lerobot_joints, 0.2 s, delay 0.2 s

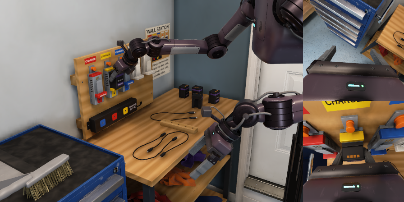R joints 32 26 -27 78 -9 -69 62, 715 -294 289, 58 -34 -74, -50 -87 0, 56. L joints -46 1 20 133 -27 -42 19, 367 306 222, 65 -1 -76, 1 -100 1, 110. Torso joints 944. Base. Camera 407 1062 719, 10 -92 -37, -100 -9 -3
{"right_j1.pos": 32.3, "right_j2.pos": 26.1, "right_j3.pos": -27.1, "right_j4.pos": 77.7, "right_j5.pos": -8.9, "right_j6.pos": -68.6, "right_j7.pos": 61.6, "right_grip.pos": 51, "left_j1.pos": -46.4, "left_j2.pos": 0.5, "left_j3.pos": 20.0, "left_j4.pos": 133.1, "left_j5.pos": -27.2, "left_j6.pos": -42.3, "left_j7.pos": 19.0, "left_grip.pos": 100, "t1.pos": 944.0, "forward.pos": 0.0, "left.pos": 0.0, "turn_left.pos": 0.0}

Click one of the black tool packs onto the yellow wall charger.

{"right_j1.pos": 32.2, "right_j2.pos": 26.1, "right_j3.pos": -26.3, "right_j4.pos": 78.6, "right_j5.pos": -9.2, "right_j6.pos": -69.2, "right_j7.pos": 61.4, "right_grip.pos": 67, "left_j1.pos": -47.0, "left_j2.pos": 0.4, "left_j3.pos": 20.3, "left_j4.pos": 133.2, "left_j5.pos": -27.3, "left_j6.pos": -41.7, "left_j7.pos": 19.0, "left_grip.pos": 100, "t1.pos": 945.0, "forward.pos": 0.0, "left.pos": 0.1, "turn_left.pos": 0.0}
